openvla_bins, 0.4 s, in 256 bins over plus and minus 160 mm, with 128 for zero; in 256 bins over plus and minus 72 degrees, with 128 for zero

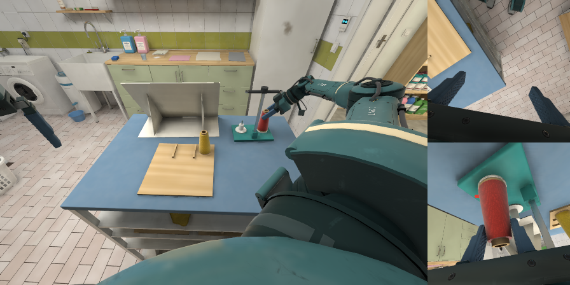R 252 -137 755, -60 43 67, -33 63 -70, 40. L -348 24 261, 0 74 67, -72 46 -52, 110. Base. Head -44 42. Camera 510, 0 -74 -67

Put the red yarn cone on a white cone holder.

127 129 129 128 128 128 145 128 128 128 128 128 128 255 128 128 128 128 128
